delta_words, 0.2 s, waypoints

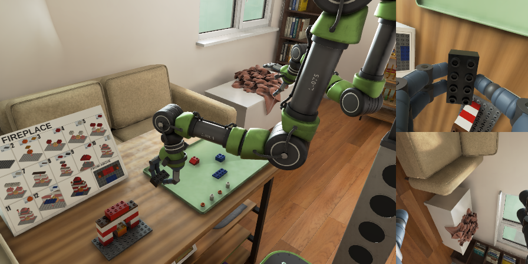R 382 482 1389, -45 50 74, -34 -86 38, 126, tips 0 -75 146, 12 74 147, -12 74 147. L -98 632 792, -36 90 25, 74 44 -51, 25, tips 0 21 144, 12 -22 146, -12 -22 146. Base. Camera 751, 2 50 87, 100 -4 0

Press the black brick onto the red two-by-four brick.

R right 0 tipaway 0t500500500i500500500m500500500 L left 17 up 7 near 21 tipaway 3 ccw 28 tipright 5 close 15t500476490i500519493m500520493 B500500500
